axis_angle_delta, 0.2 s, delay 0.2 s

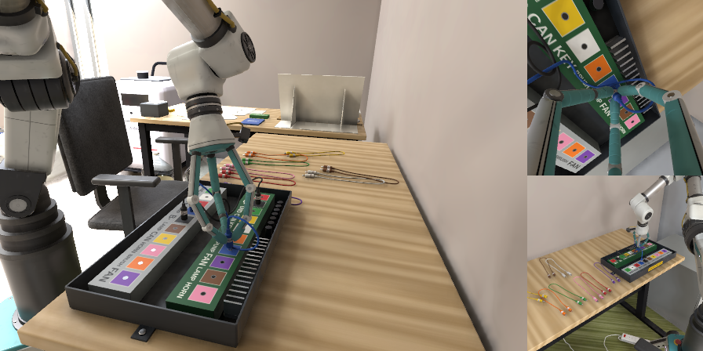R 351 -458 62, 2 -41 -91, -19 -90 40, 8, tips 0 -9 198, 9 6 199, -9 5 199. Base. Camera 187 -887 346, 44 82 -36, 89 -46 2

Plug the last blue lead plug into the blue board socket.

position: 0.2 0.0 -0.4; rotation: 0.76 0.60 -0.26 0.1; gripper: 1.0; thumb: 0.0 1.3 -0.4; index: -2.2 -1.2 -1.0; middle: 2.3 -1.2 -1.0
base: 0.0 0.0 0.0
